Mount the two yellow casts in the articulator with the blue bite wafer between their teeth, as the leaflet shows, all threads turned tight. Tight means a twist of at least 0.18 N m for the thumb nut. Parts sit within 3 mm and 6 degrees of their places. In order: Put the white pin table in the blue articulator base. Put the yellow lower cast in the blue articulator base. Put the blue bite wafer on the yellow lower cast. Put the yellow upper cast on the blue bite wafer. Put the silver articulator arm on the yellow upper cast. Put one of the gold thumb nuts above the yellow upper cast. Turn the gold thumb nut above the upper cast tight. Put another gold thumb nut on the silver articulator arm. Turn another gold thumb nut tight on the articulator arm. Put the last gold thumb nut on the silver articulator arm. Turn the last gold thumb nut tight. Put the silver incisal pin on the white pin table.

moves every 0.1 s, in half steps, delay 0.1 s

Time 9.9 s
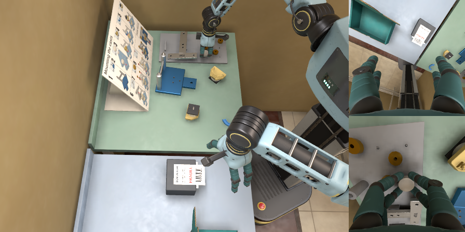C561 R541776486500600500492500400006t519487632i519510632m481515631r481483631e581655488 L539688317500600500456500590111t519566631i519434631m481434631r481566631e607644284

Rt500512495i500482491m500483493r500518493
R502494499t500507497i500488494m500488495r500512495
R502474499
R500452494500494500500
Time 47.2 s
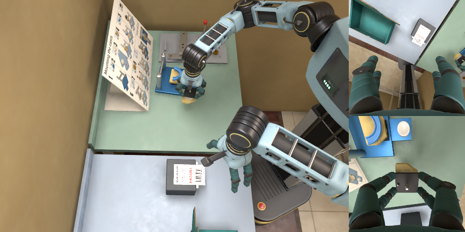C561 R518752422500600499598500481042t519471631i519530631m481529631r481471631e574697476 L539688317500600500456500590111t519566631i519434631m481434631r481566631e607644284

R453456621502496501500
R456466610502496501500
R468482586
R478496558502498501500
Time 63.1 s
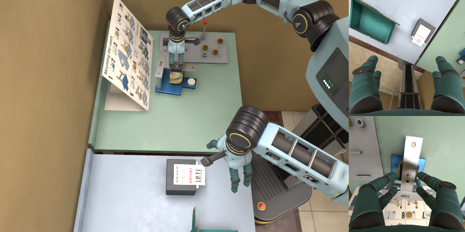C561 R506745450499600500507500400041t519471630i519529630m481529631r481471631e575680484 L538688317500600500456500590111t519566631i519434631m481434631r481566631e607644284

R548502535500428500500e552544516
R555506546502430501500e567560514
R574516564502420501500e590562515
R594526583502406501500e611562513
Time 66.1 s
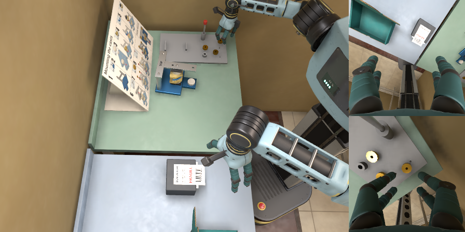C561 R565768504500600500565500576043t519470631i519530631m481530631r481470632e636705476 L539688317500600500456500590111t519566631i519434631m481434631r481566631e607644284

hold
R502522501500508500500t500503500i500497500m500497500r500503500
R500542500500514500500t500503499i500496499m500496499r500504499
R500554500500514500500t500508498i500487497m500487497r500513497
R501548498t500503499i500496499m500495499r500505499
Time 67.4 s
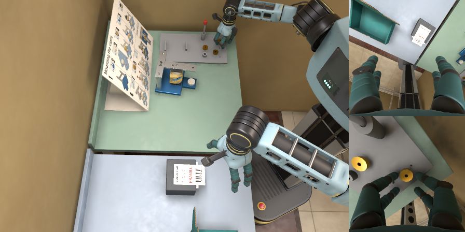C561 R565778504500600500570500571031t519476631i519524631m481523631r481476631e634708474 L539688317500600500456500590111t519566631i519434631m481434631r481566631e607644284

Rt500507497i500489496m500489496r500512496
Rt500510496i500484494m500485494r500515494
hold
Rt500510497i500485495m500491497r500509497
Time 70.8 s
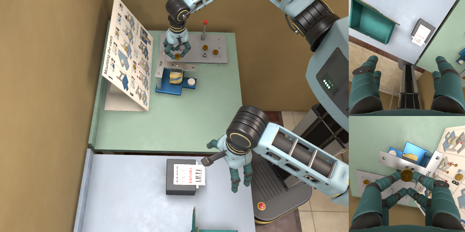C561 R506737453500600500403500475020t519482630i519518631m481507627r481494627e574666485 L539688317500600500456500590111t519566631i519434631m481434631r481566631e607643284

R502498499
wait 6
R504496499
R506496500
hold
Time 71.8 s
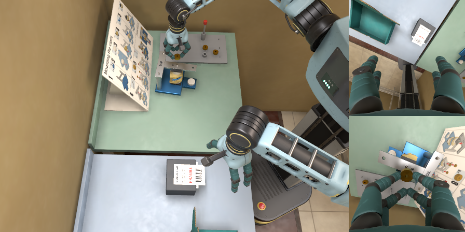C561 R505737453500600500403500476020t519482630i519518631m481507627r481494627e574666485 L539688317500600500456500590111t519566631i519434631m481434631r481566631e607644284

hold
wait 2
R504502499
R504506499
R504510499
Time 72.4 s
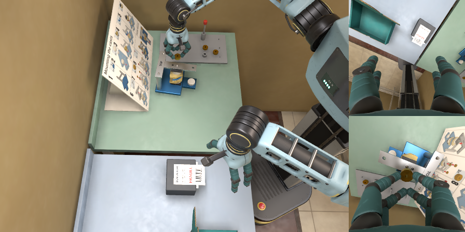C561 R506737453500600500403500476020t519482630i519518631m481507627r481494627e574666485 L539688317500600500456500590111t519566631i519434631m481434631r481566631e607644284

R504510501
R504510501
R504510499
R504510499
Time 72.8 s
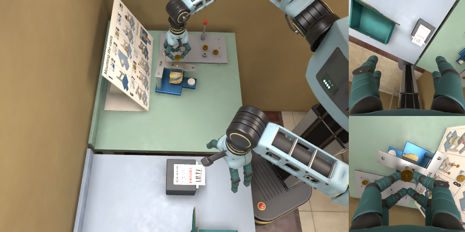C561 R506739453500600500403500476020t519482630i519518631m481507627r481494627e573666485 L539688317500600500456500590111t519566631i519434631m481434631r481566631e607644284

R504510499t500509498i500483493
R504510499
R504510499
R504510499
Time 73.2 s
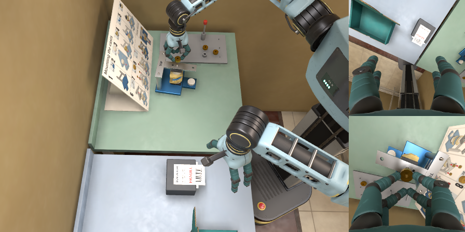C561 R506741453500600500403500476020t519481631i519518630m481507627r481494627e573665484 L539688317500600500456500590111t519566631i519434631m481434631r481566631e607644284

R504510499
R504510499
R504510499
R504510499
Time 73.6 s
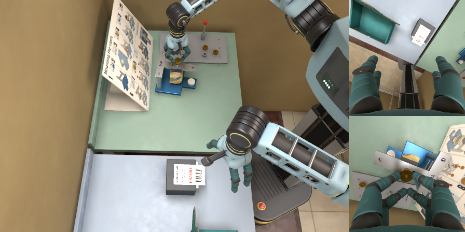C561 R506744453500600500403500476020t519481631i519517630m481507627r481494627e572664484 L539688317500600500456500590111t519566631i519434631m481434631r481566631e607644284

R504510499
R502510499
R504510499
R504510499
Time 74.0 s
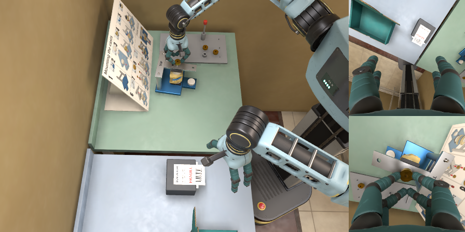C561 R506746453500600500403500476020t519481631i519517630m481507627r481494627e571664483 L539688317500600500456500590111t519566631i519434631m481434631r481566631e607644284

R504510499
R504510501
R504498499
Ri500486495
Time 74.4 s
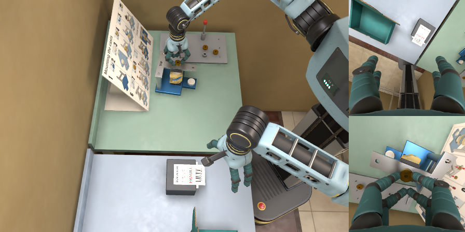C561 R506747453500600499403500475019t519481631i519517630m481507627r481494627e571663483 L539688317500600500456500590111t519566631i519434631m481434631r481566631e607643284

hold
R502498501
hold
hold
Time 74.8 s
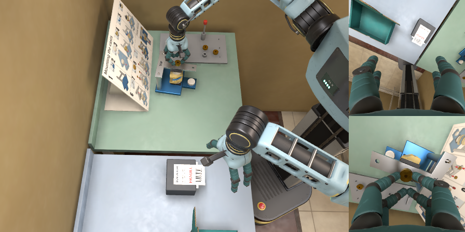C561 R506747453500600499403500476020t519481631i519517630m481507627r481494627e571663483 L538688317500600500456500590111t519566631i519434631m481434631r481566631e607644284

Rt500511496
R504500499
R504504501
R504508501
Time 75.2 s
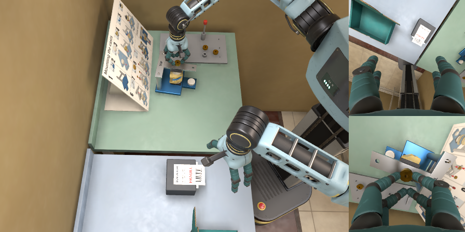C561 R506747453500600500403500475019t519481631i519517630m481507627r481494627e571663483 L539688317500600500456500590111t519566631i519434631m481434631r481566631e607644284

R504510501
R502498499
hold
R502498501
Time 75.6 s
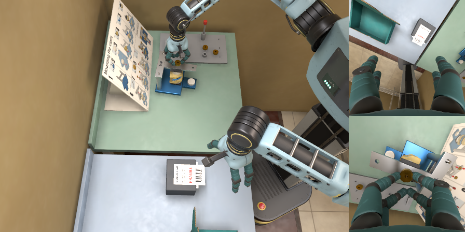C561 R506747453500600499403500475019t519481631i519517630m481507627r481494627e570663483 L539688317500600500456500590111t519566631i519434631m481434631r481566631e607644284

hold
hold
hold
R504496499
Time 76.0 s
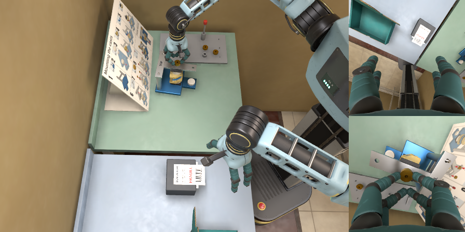C561 R506747453500600499403500475019t519481631i519517630m481507627r481494627e571663483 L539688317500600500456500590111t519566631i519434631m481434631r481566631e607644284

R504494499
R505494497
hold
hold
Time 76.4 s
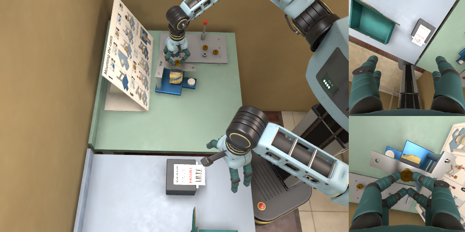C561 R506747453500600499403500476020t519482631i519518630m481507627r481494627e571663483 L538688317500600500456500590111t519566631i519434631m481434631r481566631e607644284

hold
hold
R504500499
R504502499
R504506499
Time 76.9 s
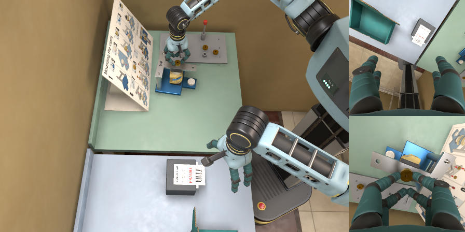C561 R506747452500600500403500475020t519482631i519518630m481507627r481494627e571663483 L539688317500600500456500590111t519566631i519434631m481434631r481566631e607644284

R504506499
R504508499
R504498499
hold
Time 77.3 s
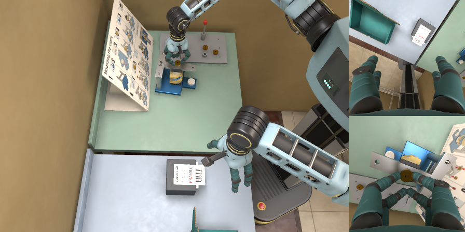C561 R506748452500600499403500475019t519482631i519517630m481507627r481494627e570663483 L539688317500600500456500590111t519566631i519434631m481434631r481566631e607643284

R502498501
hold
R504498499
hold
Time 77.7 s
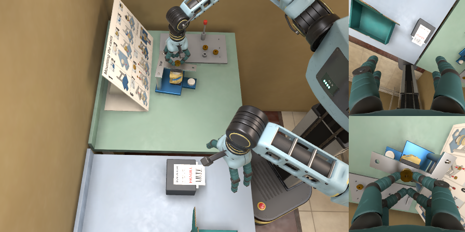C561 R506747452500600499403500475019t519482631i519518630m481507627r481494627e570663483 L539688317500600500456500590111t519566631i519434631m481434631r481566631e607644284

hold
R504496501
R504494501
R503494503
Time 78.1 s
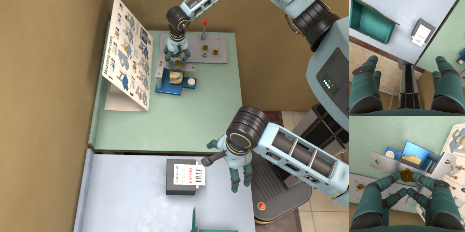C561 R506747452500600499403500476020t519482631i519518630m481507627r481494627e571663483 L538688317500600500456500590111t519566631i519434631m481434631r481566631e607644284

R503494503
hold
hold
hold
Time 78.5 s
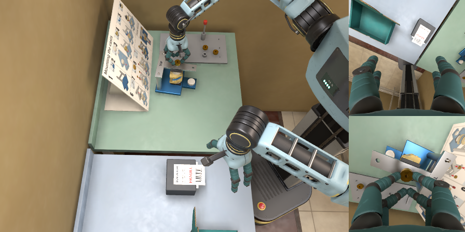C561 R506747453500600500403500476020t519482631i519518630m481507627r481494627e571664483 L539688317500600500456500590111t519566631i519434631m481434631r481566631e607644284

hold
R502500501
R504504501
R504506499
R504506499
R504508499
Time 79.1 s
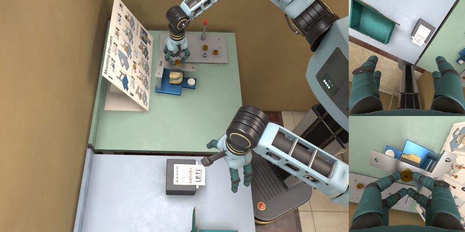C561 R506747453500600500403500475020t519482631i519518630m481507627r481494627e571663483 L539688317500600500456500590111t519566631i519434631m481434631r481566631e607644284

R504498499
hold
hold
hold
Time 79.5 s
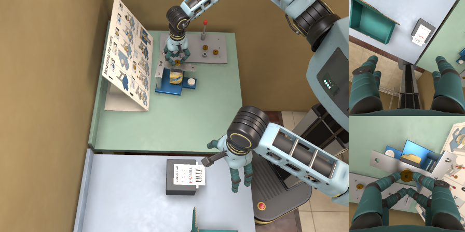C561 R506747453500600499403500476019t519482631i519518630m481507627r481494627e571663483 L539688317500600500456500590111t519566631i519434631m481434631r481566631e607644284

R504498499
hold
hold
R504496499
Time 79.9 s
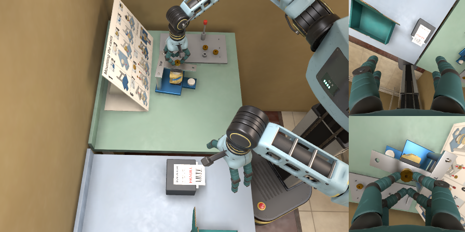C561 R506747453500600499403500476019t519482631i519518630m481507627r481494627e571663483 L539688317500600500456500590111t519566631i519434631m481434631r481566631e607644284

R504494499
hold
R507494498
hold
hold
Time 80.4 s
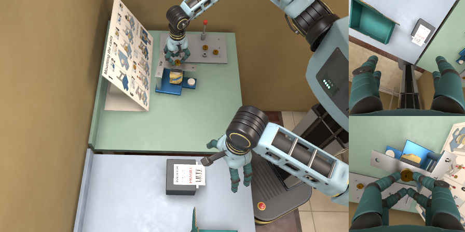C561 R506747453500600499403500476020t519482631i519518630m481507627r481494627e571664483 L538688317500600500456500590111t519566631i519434631m481434631r481566631e607644284

hold
Ri501484494
R504500499
R504502499
R504506499
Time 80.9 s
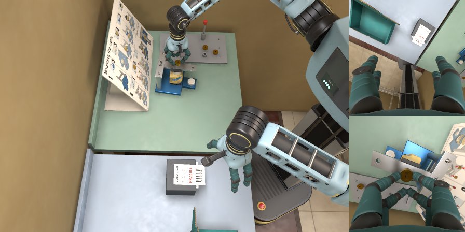C561 R506747453500600500403500476020t519482631i519518630m481507627r481494627e571664483 L539688317500600500456500590111t519566631i519434631m481434631r481566631e607644284

R504506499
R504508499
R504498499
R504496501
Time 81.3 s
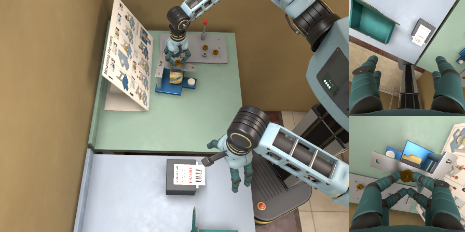C561 R506748453500600499403500476019t519482631i519517630m481507627r481494627e571663483 L539688317500600500456500590111t519566631i519434631m481434631r481566631e607643284

hold
hold
hold
hold
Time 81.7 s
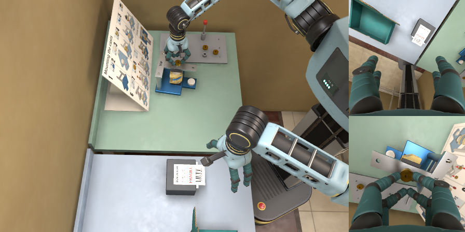C561 R506747453500600499403500476019t519482631i519518630m481507627r481494627e571664483 L539688317500600500456500590111t519566631i519434631m481434631r481566631e607644284

R502496499
R502494499
R501492498
R501494498
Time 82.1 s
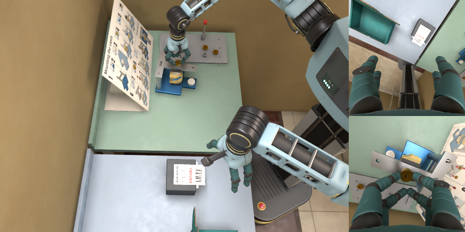C561 R506747453500600500403500476019t519482631i519518630m481507627r481494627e571663483 L538688317500600500456500590111t519566631i519434631m481434631r481566631e607644284

R501496498
hold
Ri501484494
Ri501484494
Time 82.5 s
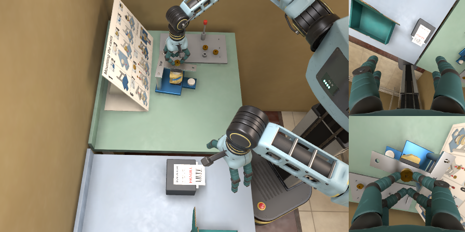C561 R506747453500600500403500476019t519482631i519518630m481507627r481494627e571663483 L539688317500600500456500590111t519566631i519434631m481434631r481566631e607644284

Ri501484494
Ri501484494
R504500499i501484494
R504502499i501484494
R504506501i501484494
R504506499i501484494
R504508499i501484494
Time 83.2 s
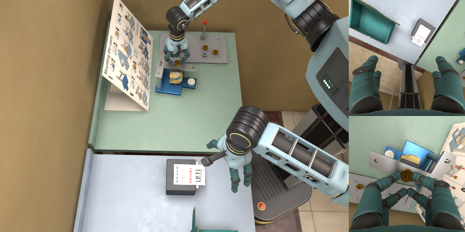C561 R506748453500600499403500476019t519482631i519518630m481507627r481494627e570662482 L539688317500600500456500590111t519566631i519434631m481434631r481566631e607644284

R504506499i501484494
Ri501484494
Ri501484494
Ri501484494
Ri501484494
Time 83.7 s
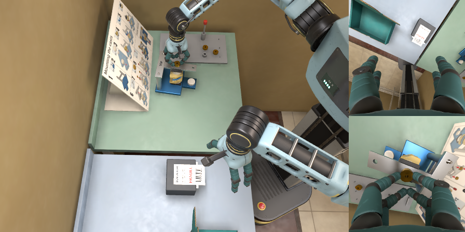C561 R506749453500600499403500476019t519482631i519518630m481507627r481494627e570662482 L539688317500600500456500590111t519566631i519434631m481434631r481566631e607644284

R504500499i501484494
R504500499500502500500i501484494
R506502500502516501500i501484494
R510502501502534501500i502484494
R516502503500564500500i502484494
R520502502500592500500i502484494
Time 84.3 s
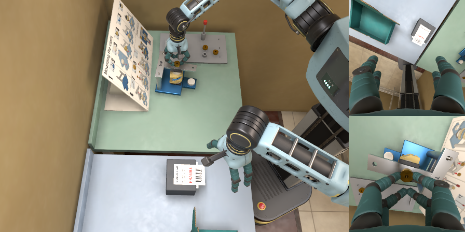C561 R506749453500600500400500493019t519482630i519518630m481507627r481494627e570663483 L539688317500600500456500590111t519566631i519434631m481434631r481566631e607644284

R523502499500616500500i502484494
R525502495501632498500i502484494
R524504489501638498500i502484494
R523504486501640498500t500509497i502484494
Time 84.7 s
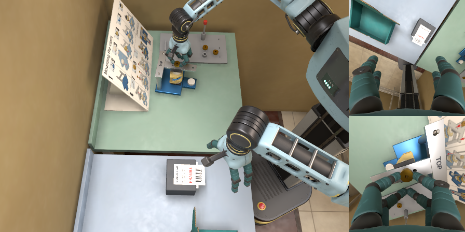C561 R510749452500600499421501561019t519482630i519518630m481507627r481494627e573666485 L539688317500600500456500590111t519566631i519434631m481434631r481566631e607644284

R520504483502642501500i502484494
R517504480500642500500i502484494
R511504478500642500500t500510497i502484494
R507502477501640498500i502485494e478474489
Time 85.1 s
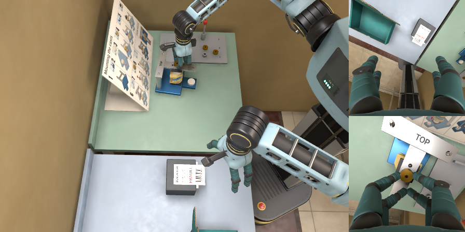C561 R511749449499600500493500600019t519482630i519518630m481507627r481494627e574667485 L539688317500600500456500590111t519566631i519434631m481434631r481566631e607644284

R503502478501640498500i502485494e472468483
R498504479499642498500i502485494e470468481
R493504481498642499500i502485495e468466476
R490502484498642499500i502485495e464470472
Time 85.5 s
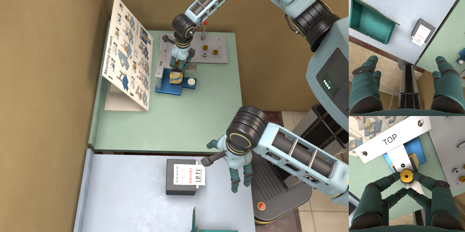C561 R510749445499600500569501572019t519482630i519518630m481507627r481494627e570662482 L539688317500600500456500590111t519566631i519434631m481434631r481566631e607644284

R487502488501642498500i502485495e468474474
R484504491501642498500i502485495
R482504497500642500500i502485495
R481504501498640499500i502485495
